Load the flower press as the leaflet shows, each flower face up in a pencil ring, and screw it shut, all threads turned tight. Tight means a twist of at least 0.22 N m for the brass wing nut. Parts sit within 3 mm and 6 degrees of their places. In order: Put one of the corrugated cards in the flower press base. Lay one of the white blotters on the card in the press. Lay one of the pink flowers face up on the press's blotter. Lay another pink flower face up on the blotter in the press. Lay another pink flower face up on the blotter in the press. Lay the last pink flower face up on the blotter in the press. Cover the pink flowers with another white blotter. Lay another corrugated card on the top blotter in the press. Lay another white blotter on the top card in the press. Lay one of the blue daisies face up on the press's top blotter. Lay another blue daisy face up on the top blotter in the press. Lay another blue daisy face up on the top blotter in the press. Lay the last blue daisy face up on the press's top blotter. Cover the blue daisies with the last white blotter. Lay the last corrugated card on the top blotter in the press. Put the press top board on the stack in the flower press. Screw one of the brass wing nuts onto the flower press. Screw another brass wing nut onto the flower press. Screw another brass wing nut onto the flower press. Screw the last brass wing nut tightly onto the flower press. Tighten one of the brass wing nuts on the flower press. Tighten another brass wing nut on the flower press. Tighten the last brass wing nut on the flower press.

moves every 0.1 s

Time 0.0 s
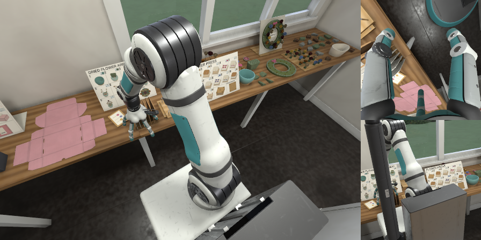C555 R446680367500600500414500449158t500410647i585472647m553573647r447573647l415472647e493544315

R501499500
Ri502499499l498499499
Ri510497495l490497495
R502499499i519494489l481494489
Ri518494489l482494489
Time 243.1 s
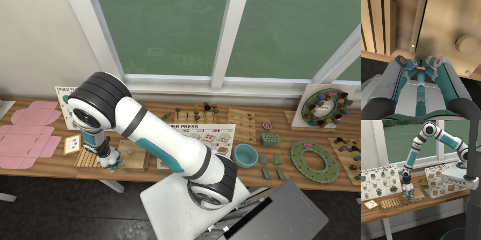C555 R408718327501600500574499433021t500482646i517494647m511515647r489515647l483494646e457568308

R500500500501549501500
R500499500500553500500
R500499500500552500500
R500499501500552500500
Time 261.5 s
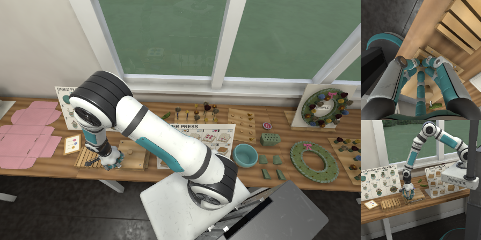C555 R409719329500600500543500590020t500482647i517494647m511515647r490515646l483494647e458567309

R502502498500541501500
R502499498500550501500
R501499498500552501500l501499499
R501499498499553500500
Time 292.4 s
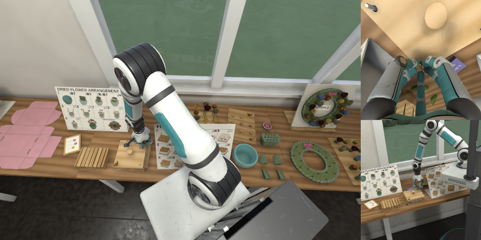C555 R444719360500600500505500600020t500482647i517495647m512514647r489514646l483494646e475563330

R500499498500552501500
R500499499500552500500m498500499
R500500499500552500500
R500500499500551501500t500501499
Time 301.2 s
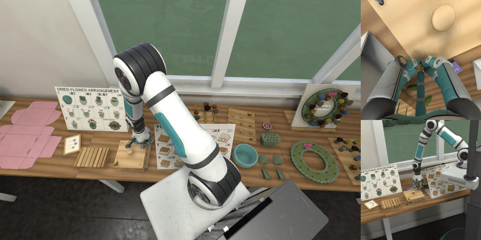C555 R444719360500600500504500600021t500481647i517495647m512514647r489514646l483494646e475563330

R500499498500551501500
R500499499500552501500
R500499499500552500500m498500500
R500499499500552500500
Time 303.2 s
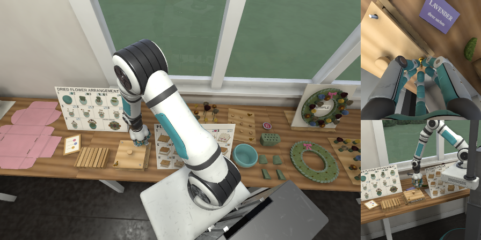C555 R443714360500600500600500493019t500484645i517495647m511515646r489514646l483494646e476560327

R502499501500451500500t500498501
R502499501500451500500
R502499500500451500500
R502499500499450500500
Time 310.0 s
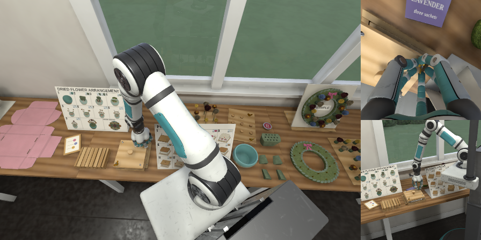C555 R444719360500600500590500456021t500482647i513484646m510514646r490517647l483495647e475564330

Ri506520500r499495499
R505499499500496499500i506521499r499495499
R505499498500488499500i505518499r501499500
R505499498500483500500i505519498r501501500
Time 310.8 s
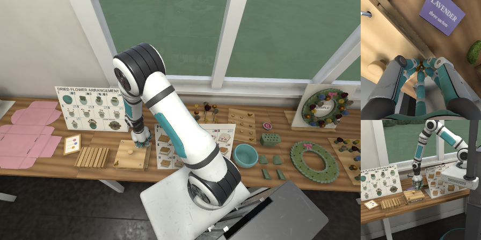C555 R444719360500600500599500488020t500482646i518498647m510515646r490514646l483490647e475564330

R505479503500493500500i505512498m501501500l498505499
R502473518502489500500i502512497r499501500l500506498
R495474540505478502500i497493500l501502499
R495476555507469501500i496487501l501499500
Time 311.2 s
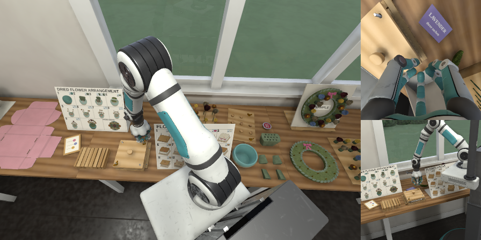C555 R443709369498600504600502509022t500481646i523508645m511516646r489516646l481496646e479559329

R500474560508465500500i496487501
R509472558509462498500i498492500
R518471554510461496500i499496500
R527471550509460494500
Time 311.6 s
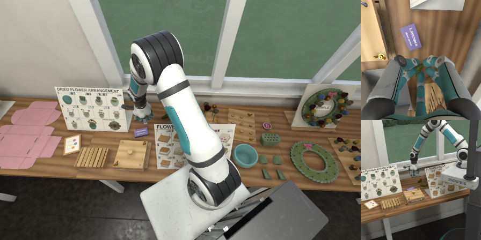C555 R445700392496599513584497554022t500481646i519495646m511516646r489516646l481494646e487557332

R535472547509460492500
R542473542508462490500
R548474537507464488500
R553476531506466488500
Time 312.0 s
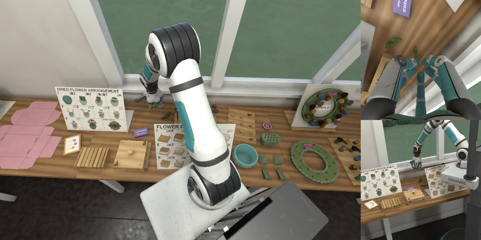C555 R463687413499597523532478592022t500481646i519494646m511516646r489516646l481494646e497554334

R557477526505468488500
R560479521504470487500
R561482517503473487500
R563485513501475487500
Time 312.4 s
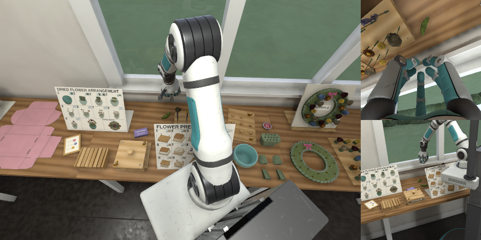C555 R485678423503596529490471595022t500481646i519494646m511516646r489516646l481494646e508549332

R564487510500477487500
R565489507499478487500
R566492503498480488500
R566495500497481489500
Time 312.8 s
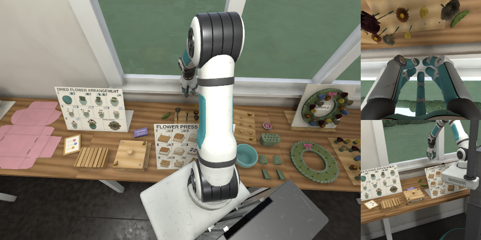C555 R517673427511595531450479584022t500481646i519494646m511516646r489516646l482494646e518547331

R566498498496482489500
R566501496495484490500
R566505494494485491500
R565509493493486492500
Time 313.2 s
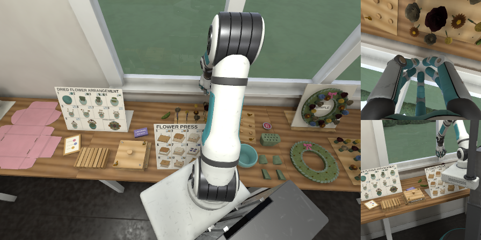C555 R545674426516595527428493569022t500481646i519494646m511516646r489516646l482494646e528548332

R564512492493486492500
R563516491492487494500
R562520491491488496500
R560525492491488497500
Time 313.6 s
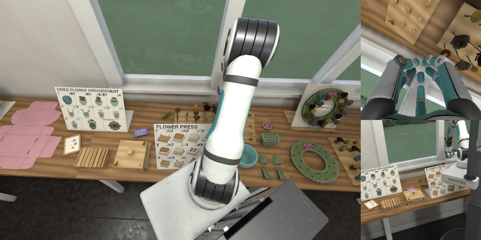C555 R573681422519596519416506553022t500481646i519494646m511516646r489516646l482494646e539553337

R558530493491488498500
R556534494491488500500
R553538495492488501500
R550542498492487502500
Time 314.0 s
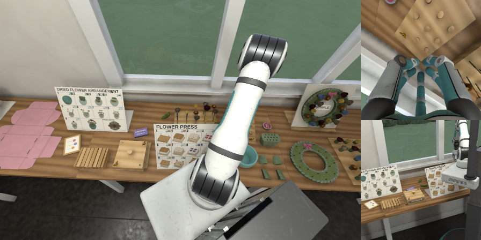C555 R594694420517598510408512538022t500481646i519494646m511516646r489516646l482494646e553567345

R546546501492486504500
R541546505494485505500
R535543509496484506500
R528536512497483506500
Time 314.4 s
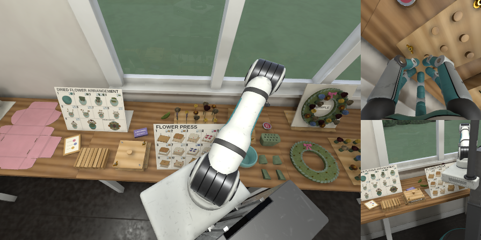C555 R615716421507600501401507513022t500481646i519494646m511516646r489516646l482494646e567592352

R522528515498483506500
R515517514499486504500
R506507508501492502500
R501500502
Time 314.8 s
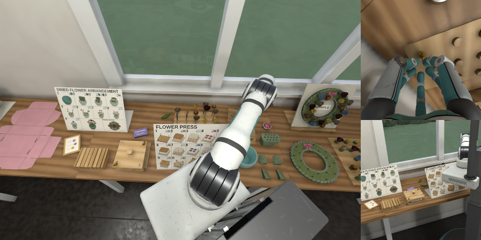C555 R621725426500600499400500493022t500481646i519494646m511516646r489516646l482494646e571611354

hold
hold
hold
hold
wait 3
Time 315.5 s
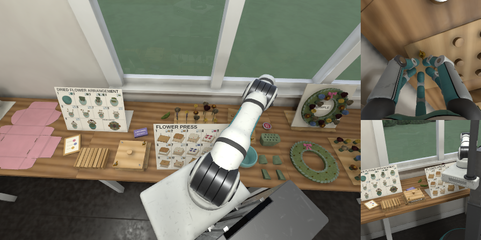C555 R622725427500600500400500493022t500481646i519494646m511516646r489516646l482494646e572611354

R498498498
hold
hold
hold
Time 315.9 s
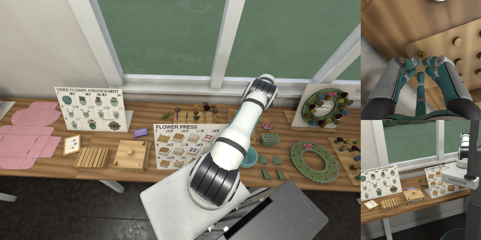C555 R621725427500600500400500493022t500481646i519494646m511516646r489516646l482494646e572610354

R504503496
R509507494499500500500
R508509495
R504511497
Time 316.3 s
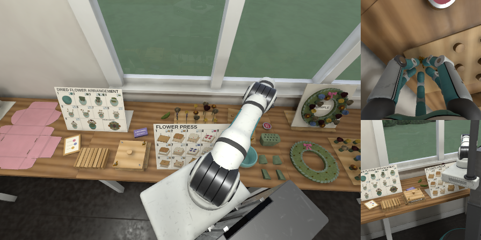C555 R624728425500600499400500493022t500481646i519494646m511516646r489516646l482494646e573614353

R501512498
R500511498
R500506499
hold
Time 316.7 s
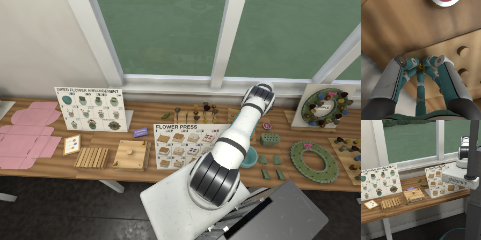C555 R624733425500600499400500493022t500481646i519494646m511516646r489516646l482494646e573619353

hold
R499498499
Rt500501500m500499500r501499500l501500500
R499499499t500505500i496501500m498496500r503496500l504501500
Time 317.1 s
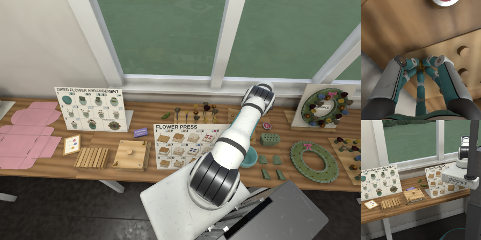C555 R624733425500600499400500493021t500481646i519494646m511515646r489515647l482494646e573619353

R500500499
Rt500505500m497496500r503496500l504501500
Rt500505500i501500500m497496500r503496500l504501500
Rt500505500i501500500m499500500r503496500l504501500
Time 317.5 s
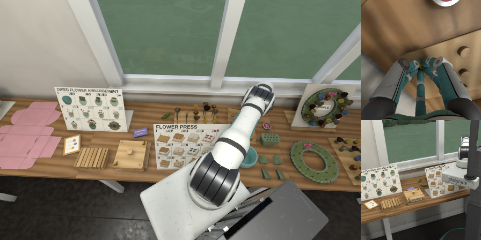C555 R624733425500600499400500493013t500487647i516495647m509512647r491511647l486495647e573619353

Rt500505500r504495500l505502500
Rt500501499m500501499r505495499l505502500
Rr506493501l505502500
Rl507502501
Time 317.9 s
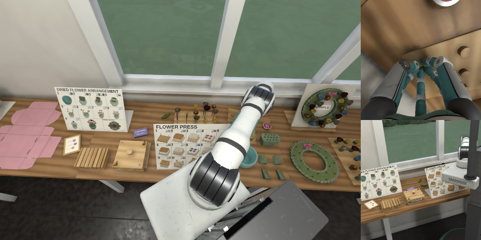C555 R625732425500600500400500493010t500488647i518494647m510513647r495508650l489496648e573619353

R499498498l508503501
R497489496499499500500t500505498i494502497m495494497r505492493l508503494
R492476494497498500500t500509495i489504494m492490493r508488488l513505488
R479465487492495501500t500511494i485505492m490488491r510485486l515506486
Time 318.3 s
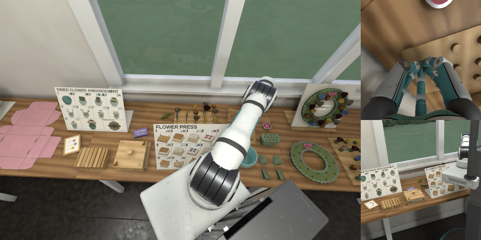C555 R623728424500600498400500491006t500489646i517494646m510512646r496506649l491496649e572613353

R467461478486492501500i487505493m491489492
R461457475484490500500r510486489
R459455476485489500500
R458453479487488500500l515505490
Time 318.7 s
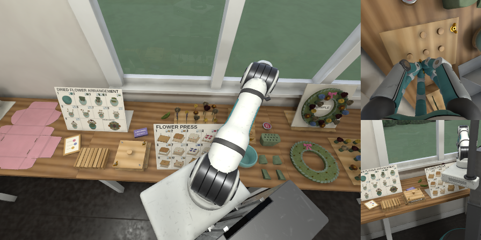C555 R606708413502597476403496476003t500492645i513495645m510509645r496506648l491497647e564593354

R458453481489487500500
R456454483491486500500
R454455485492485501500
R451457487494484501500
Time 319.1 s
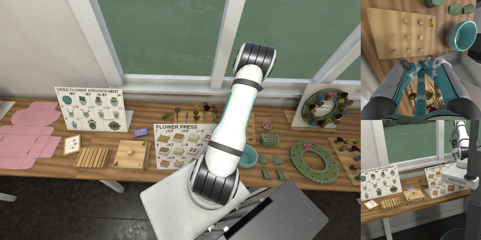C555 R589691407508594466409493459003t500492645i513495645m510509645r496506648l491497647e552574351

R449459490497483502500
R446463492499482504500
R443467495500481505500
R440473498502480506500
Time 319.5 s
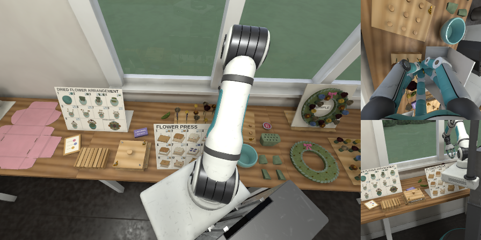C555 R567675404513594468424489436003t500492645i513495645m510509645r496506648l491497647e538559343

R438479500503479507500
R438485501504479507500
R437489503505479508500
R437494505505480509500
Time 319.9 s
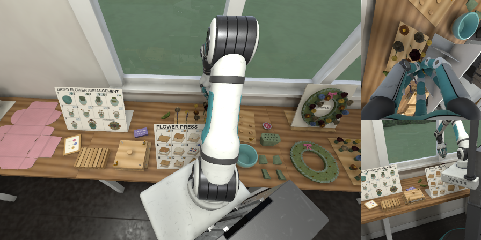C555 R536668406512597479453487413003t500492645i513495645m510509645r496506648l491497647e526550336

R437499506504481509500
R437504505504481508500
R437508504503482508500
R438511502502483507500
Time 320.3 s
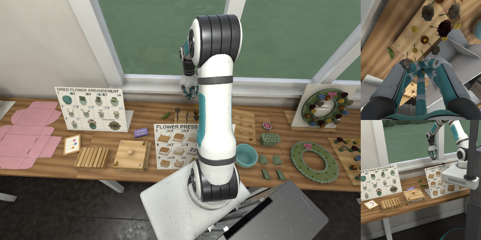C555 R512670409507599486477488404003t500492645i513495645m510509645r496506648l491497647e517550334

R438515500501484506500
R439518496500484506500
R440520493500485505500
R442522488499486504500
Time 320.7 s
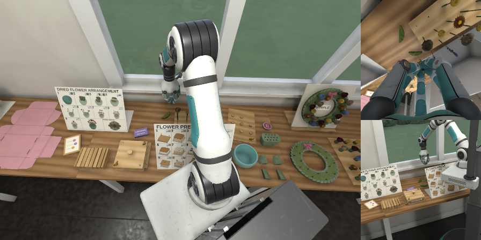C555 R482679407503599487504487401003t500492645i513495645m510509645r496506648l491497647e506554337

R443523484498486503500
R444523481499486501500
R445522477499487501500
R447521472499487501500
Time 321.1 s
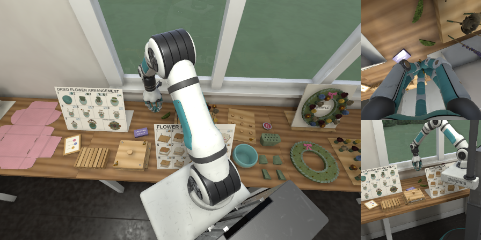C555 R458689398504599485524484404003t500492645i513495645m510509645r496506648l491497647e494560339

R449520470500487500500
R449519468502487500500
R450519465502487501500
R452518463503487502500
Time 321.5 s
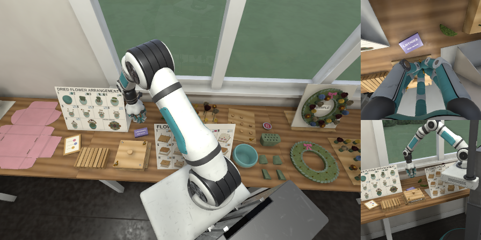C555 R436698384508599488543486411003t500492645i513495645m510509645r496506648l491497647e480565335

R454517463504488503500
R458515464504489504500
R462514467504490504500
R468512471504492504500
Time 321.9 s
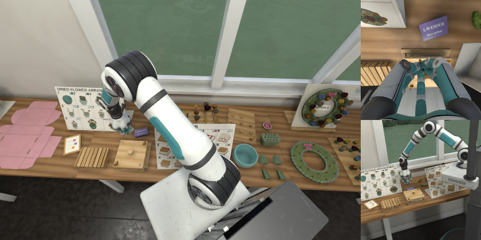C555 R419704371505600495556493418003t500492645i513495645m510509645r496506648l491497647e469567328

R474511475503493504500
R480510479502494504500
R485507483502496503500
R493503491
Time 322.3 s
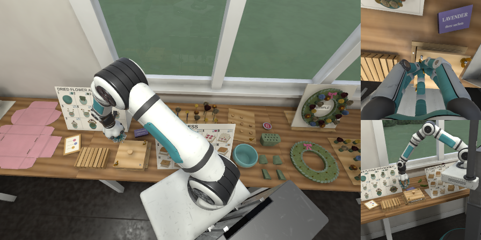C555 R409709361501600500564499423003t500492645i513495645m510509645r496506648l491497647e464569323

R499500497
R502499500500500501500
hold
hold
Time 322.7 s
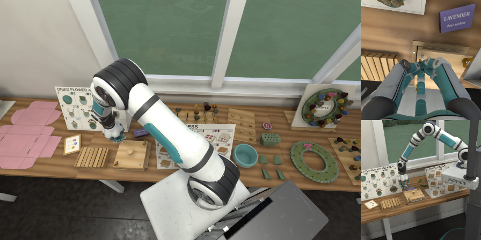C555 R409709361500600500564500423003t500492645i513495645m510509645r496506648l491497647e464569323

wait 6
R502499500
R503499501
hold
hold
hold
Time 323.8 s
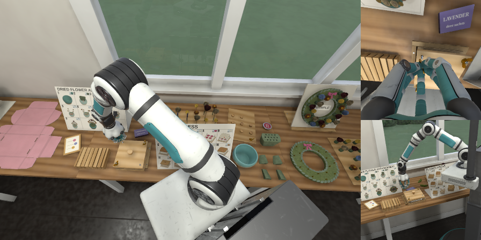C555 R409709362500600500564500423003t500492645i513495645m510509645r496506648l491497647e464569323

R502499487
R503500476
R503506474
R503514479500499500500
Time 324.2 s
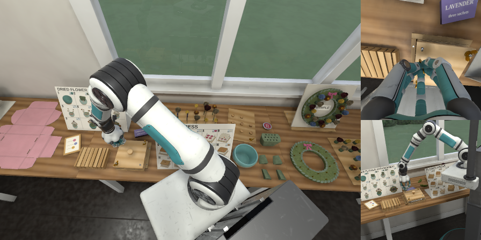C555 R409710354500600500564500423003t500492645i513495645m510509645r496506648l491497647e463567320

R503518488
R502518496
R501513500
R501508500m491492494r509487490
